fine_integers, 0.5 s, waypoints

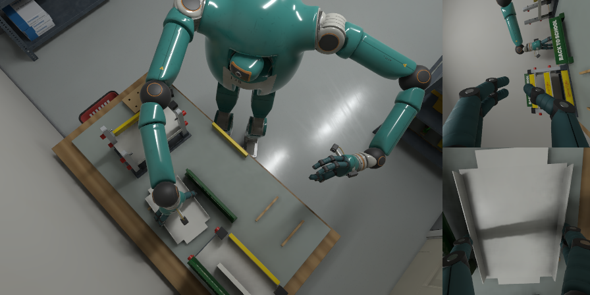R 644 -171 33, 1 1 -100, 75 -66 0, 126, tips 0 -77 144, 12 77 145, -12 77 145. L 483 257 197, 44 -86 24, 34 -8 -94, 24, tips 0 21 146, 12 -20 147, -12 -20 147. Base. Camera 773 -6 1092, -34 -5 -94, -17 98 1
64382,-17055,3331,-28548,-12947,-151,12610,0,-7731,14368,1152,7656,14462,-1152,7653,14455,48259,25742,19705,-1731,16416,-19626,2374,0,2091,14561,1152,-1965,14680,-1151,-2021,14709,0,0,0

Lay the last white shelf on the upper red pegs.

64392,-17086,5518,-28577,-12958,-160,12179,0,-4918,15170,1152,5446,15108,-1151,5348,15157,48268,25741,19726,-1728,16414,-19626,2379,0,2133,14560,1151,-1949,14706,-1152,-1980,14716,1,1,0
